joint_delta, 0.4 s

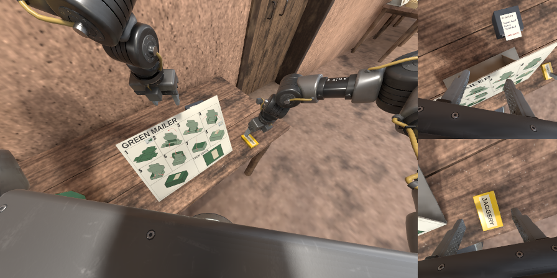R joints 98 21 -122 93 -49 -3 -53, 589 -151 92, 20 14 -97, 57 -82 0, 80. L joints 135 27 -114 132 -69 8 19, 466 200 343, 35 4 -93, 13 -99 1, 60. Torso joints 725. Base. Head 8 55. Camera 122 10 650, 57 8 -82, 14 -99 0

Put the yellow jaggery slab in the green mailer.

R473494492477520492471500 L500499500499500501499500 B500500500 E499500
